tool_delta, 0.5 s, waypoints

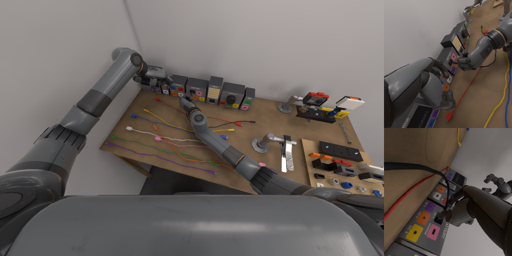R -9 537 540, 29 18 94, -95 -2 30, 0, tips 25 42 122, 25 59 122, 6 35 77, -12 33 68. L -151 464 526, 6 100 0, -85 5 -52, 19, tips 17 -22 108, 26 -71 109, 6 -44 75, -13 -40 66. Base. Head 0 58. Camera 1439, 0 85 53, 100 0 0

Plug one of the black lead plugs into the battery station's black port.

R498500503500504500500t503523488i499485494m500500500r500500500 L500500500500500500501i500501500m500500500r500500500 B500500500
